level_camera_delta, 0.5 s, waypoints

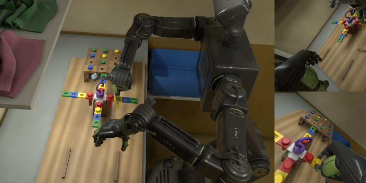R -22 1032 1095, -1 100 1, 7 -1 100, 8, tips 15 29 124, 16 61 126, 7 45 63, -10 43 56, -22 42 51. L -27 931 750, 0 100 -2, 89 -1 -46, 66, tips 15 -6 124, 21 -87 125, 4 -87 125, -13 -87 121, -27 -87 110. Base. Camera 1161, 4 67 74, 100 -6 0

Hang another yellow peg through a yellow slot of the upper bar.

R501489501500500500514t500488500i500514500m500499505r500498504l501498502 L500500500500500500501t501500501i500500500m500500500r500500500l500497499 B500500500
